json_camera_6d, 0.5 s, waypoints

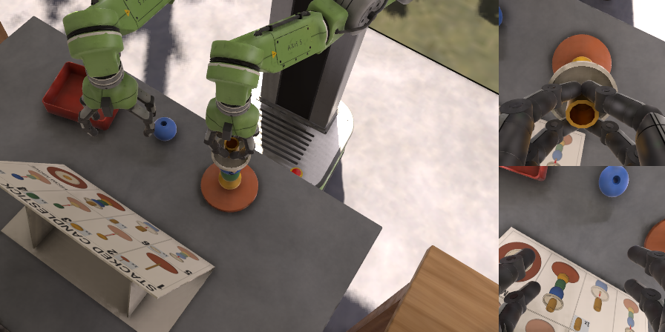R -249 -84 1008, -5 46 89, 100 1 6, 86, tips 18 -51 147, 18 51 147, -18 51 147, -18 -51 147. L -35 -40 1014, -5 45 89, 97 22 -5, 0, tips 20 6 146, 18 -8 146, -18 -7 146, -18 9 146. Base. Camera 1073, 5 -46 -89
{"right": {"position": [-0.249, -0.084, 1.008], "rotation": [-0.020, -0.888, 0.460, 0.998, 0.007, 0.058], "gripper": 0.086, "thumb": [0.018, -0.051, 0.147], "index": [0.018, 0.051, 0.147], "middle": [-0.018, 0.051, 0.147], "ring": [-0.018, -0.051, 0.147]}, "left": {"position": [-0.035, -0.040, 1.014], "rotation": [0.217, -0.865, 0.453, 0.975, 0.217, -0.054], "gripper": 0.000, "thumb": [0.020, 0.006, 0.146], "index": [0.018, -0.008, 0.146], "middle": [-0.018, -0.007, 0.146], "ring": [-0.018, 0.009, 0.146]}, "base": [0.000, 0.000, 0.000]}

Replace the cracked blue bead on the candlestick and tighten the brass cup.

{"right": {"position": [-0.249, -0.083, 1.006], "rotation": [-0.020, -0.888, 0.460, 0.998, 0.008, 0.058], "gripper": 0.086, "thumb": [0.018, -0.051, 0.147], "index": [0.018, 0.051, 0.147], "middle": [-0.018, 0.051, 0.147], "ring": [-0.018, -0.051, 0.147]}, "left": {"position": [-0.035, -0.040, 1.014], "rotation": [-0.724, -0.630, 0.281, 0.687, -0.627, 0.366], "gripper": 0.000, "thumb": [0.019, -0.001, 0.143], "index": [0.018, 0.004, 0.141], "middle": [-0.018, 0.004, 0.141], "ring": [-0.018, -0.002, 0.141]}, "base": [0.000, 0.000, 0.001]}
